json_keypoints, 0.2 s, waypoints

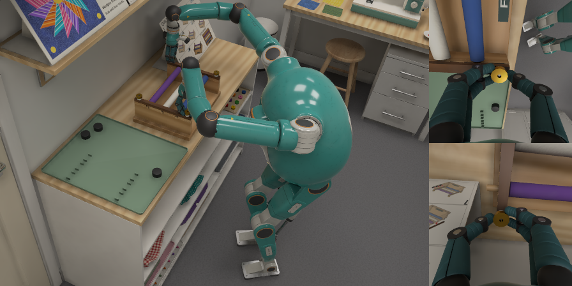R 488 -496 143, 0 1 -100, 35 94 1, 17, tips 0 -19 145, 12 15 146, -12 17 147. L 437 -102 142, 0 0 -100, -88 48 1, 17, tips 0 17 145, 12 -18 146, -12 -16 146. Base. Camera 578 1351 1403, -13 -70 -70, -99 10 8
{"right": {"points": [488.4, -496.6, 262.5, 481.8, -513.4, 142.4, 495.0, -478.4, 142.6], "thumb": [0.0, -18.5, 144.8], "index": [11.5, 15.2, 146.3], "middle": [-11.5, 16.8, 146.7]}, "left": {"points": [437.7, -103.0, 262.2, 421.0, -93.6, 142.3, 453.6, -111.3, 142.1], "thumb": [0.0, 17.4, 145.0], "index": [11.5, -17.8, 146.1], "middle": [-11.5, -15.7, 146.3]}, "base": [0.0, 0.0, 0.000]}

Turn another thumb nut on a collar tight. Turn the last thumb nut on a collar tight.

{"right": {"points": [488.9, -497.1, 263.5, 480.8, -503.9, 143.5, 497.7, -489.1, 143.6], "thumb": [0.0, -7.8, 140.7], "index": [11.5, 6.0, 143.1], "middle": [-11.5, 6.8, 143.4]}, "left": {"points": [439.0, -103.2, 262.2, 431.9, -93.9, 142.2, 444.1, -112.3, 142.1], "thumb": [0.0, 5.4, 140.1], "index": [11.5, -10.1, 143.2], "middle": [-11.5, -6.2, 143.3]}, "base": [0.1, 0.0, 0.000]}
